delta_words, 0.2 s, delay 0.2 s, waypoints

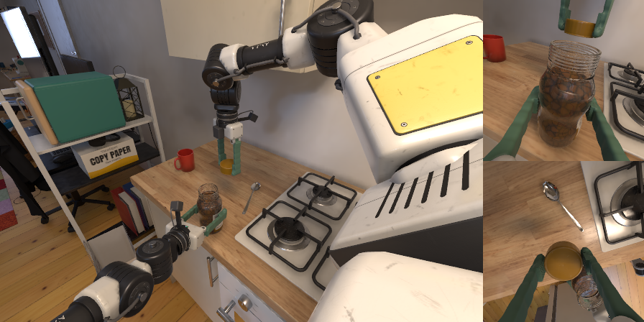R -42 402 626, 0 100 -1, 63 -1 -78, 63. L -100 513 524, 38 25 89, 92 0 -40, 75. Camera 578, 0 52 85, 100 0 0

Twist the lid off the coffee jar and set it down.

R left 8 down 49 away 27 tipaway 1 cw 7 close 9 L right 0 tipaway 0 close 9
